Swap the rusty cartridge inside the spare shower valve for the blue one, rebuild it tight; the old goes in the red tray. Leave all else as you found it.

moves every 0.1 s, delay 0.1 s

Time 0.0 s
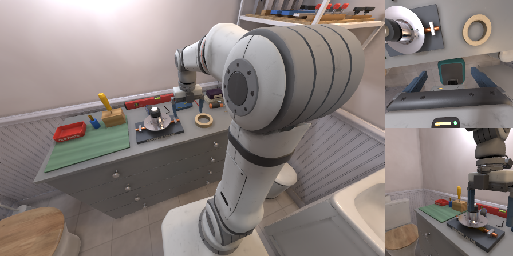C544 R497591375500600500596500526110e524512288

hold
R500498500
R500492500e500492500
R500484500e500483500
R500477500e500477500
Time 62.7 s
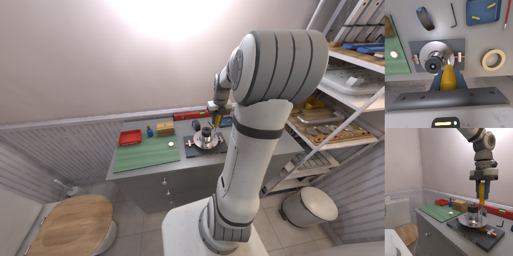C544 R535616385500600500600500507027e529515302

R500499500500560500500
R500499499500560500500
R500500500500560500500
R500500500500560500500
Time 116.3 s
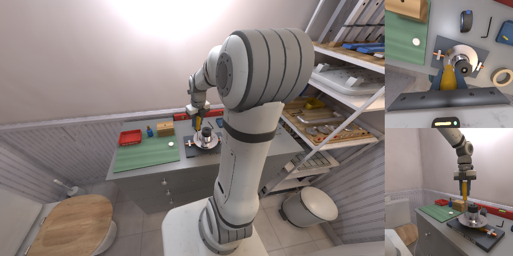C544 R509616381500600500581500558027e523515300

R499502499500443500500
R499502499500443500500
R500502499500443500500
R501502499499443500500
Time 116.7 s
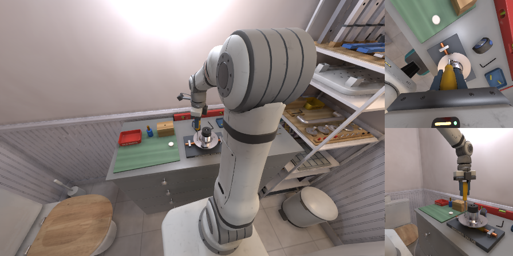C544 R509616381500600500515500599027e523514299

R501502500499444500500
R501502500500444500500
R501502499500443500500
R501502499500443500500
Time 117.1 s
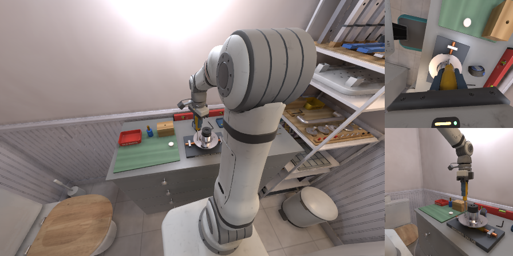C544 R509616381500600500439500579027e523514299

R501502500500443500500
R501502500500447500500
R501502500500466500500
R500502500500486500500
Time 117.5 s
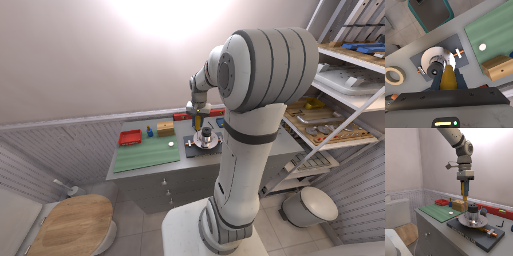C544 R509616380500600500401500513027e523514299

hold
hold
R500497500500503500500
R499490501500509500500
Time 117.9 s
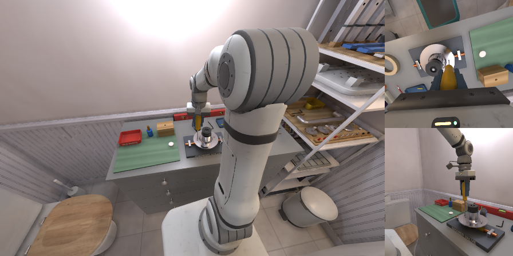C544 R510616380500600500400500501027e523514299

R493483504500525500500
R485479507500540500500
R478482512500549500500
R473487515500553500500
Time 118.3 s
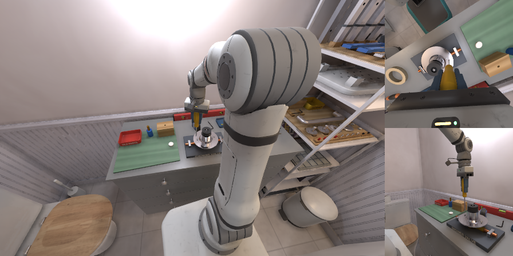C544 R507610382500600500406500534027e523514298

R471492516500554500500
R470495516500554500500
R470496516500554500500
R470496516500554501500
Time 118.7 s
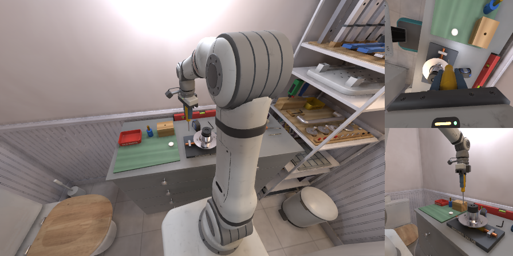C544 R495606388500600500455500589027e519516304

R470497516500554501500
R471499516500554500500
R471499517500553500500
R471499517501553500500
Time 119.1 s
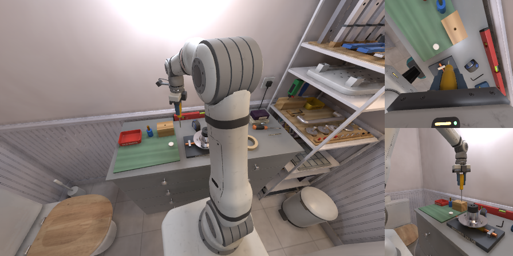C544 R483605395500600499531501595027e514519312

R471499516501554500500
R471500516501554501500
R471501516500554501500
R472502515500553501500
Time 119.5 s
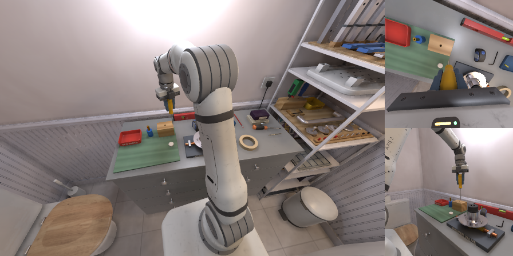C544 R471605402500600500588500547027e508524319

R475504514501548500500
R479505511501541500500
R486505507500527500500
R493505504500513501500
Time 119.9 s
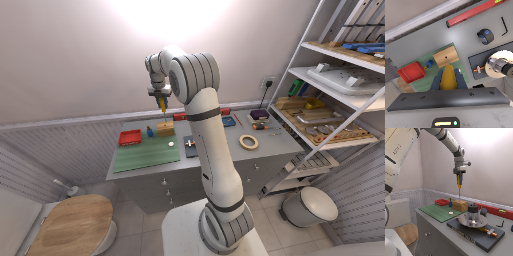C544 R460606408500600501598500480027e501529326

hold
R500501500500501500500
hold
hold
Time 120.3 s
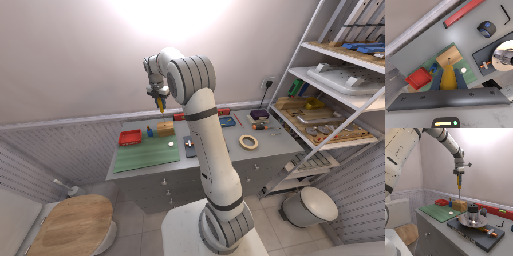C544 R458608409499600501595501469027e500530328

R500499499
R500499499
hold
hold
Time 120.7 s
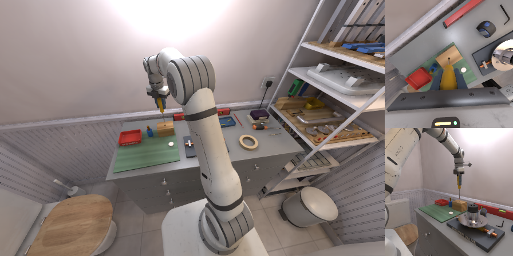C544 R458608409500600500595500469027e500530328

R500506499
R500512499
R499516499
R499515500
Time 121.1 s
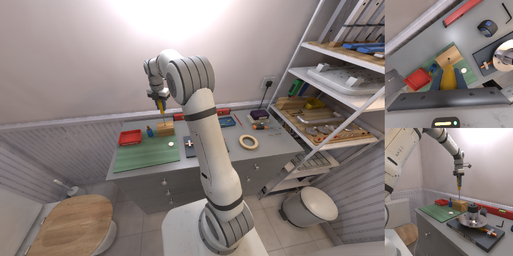C544 R458611409500600500595500469027e500531328

R500512499
R501507500
R501503500
hold
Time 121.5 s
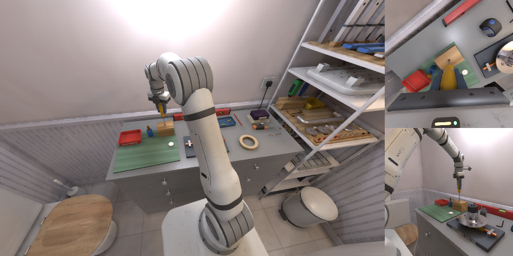C544 R458616409500600500595500469027e499531329

hold
hold
R500506500
R500514500
R500521500
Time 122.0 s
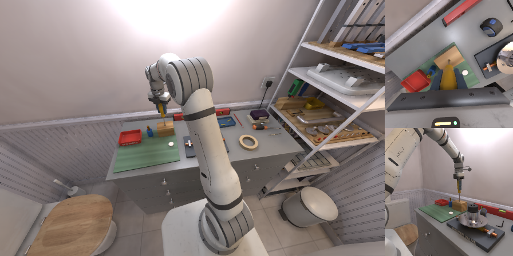C544 R458617409500600500595500469027e499532329

R500524499
R500521499
R500516499
R500510500
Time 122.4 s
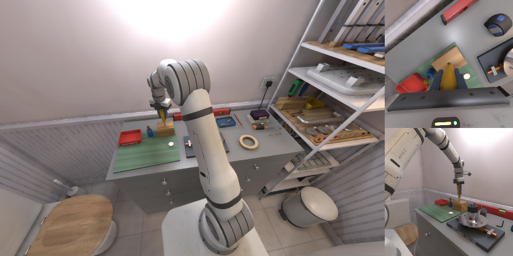C544 R458627409500600500595500468027e498533331

R500507500
hold
hold
hold
R500500500500500500538
